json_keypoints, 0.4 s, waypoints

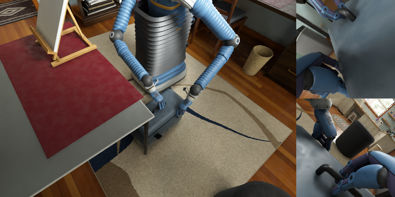R 417 492 356, -1 21 -98, -7 97 21, 5, tips 14 25 146, 24 47 142, 6 45 142, -11 50 138. L 278 611 275, 8 14 -99, -100 -5 -9, 26, tips 13 -13 145, 15 -71 142, 7 -37 70, -9 -36 58. Camera 937 992 1462, -36 -45 -81, -80 60 3
{"right": {"points": [418.0, 466.3, 473.3, 417.4, 479.3, 353.3, 415.6, 504.0, 358.7], "thumb": [14.3, 25.3, 145.6], "index": [23.6, 46.6, 142.3], "middle": [5.8, 44.8, 142.5], "ring": [-10.9, 50.1, 138.4]}, "left": {"points": [269.1, 593.6, 393.2, 255.7, 609.4, 272.8, 301.2, 611.7, 276.7], "thumb": [13.1, -13.3, 145.0], "index": [15.1, -70.6, 142.2], "middle": [6.6, -37.5, 69.5], "ring": [-8.9, -35.6, 58.0]}}

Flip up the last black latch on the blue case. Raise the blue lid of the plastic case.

{"right": {"points": [417.0, 468.2, 473.6, 416.4, 483.6, 354.2, 415.0, 503.1, 358.4], "thumb": [15.8, 50.5, 143.5], "index": [19.3, 31.9, 134.4], "middle": [5.6, 41.8, 140.8], "ring": [-10.1, 41.9, 134.3]}, "left": {"points": [266.8, 636.2, 378.2, 262.3, 629.5, 257.4, 293.6, 631.7, 260.2], "thumb": [16.1, -46.3, 144.0], "index": [18.1, -39.6, 130.2], "middle": [6.5, -37.3, 66.4], "ring": [-8.9, -34.8, 57.6]}}
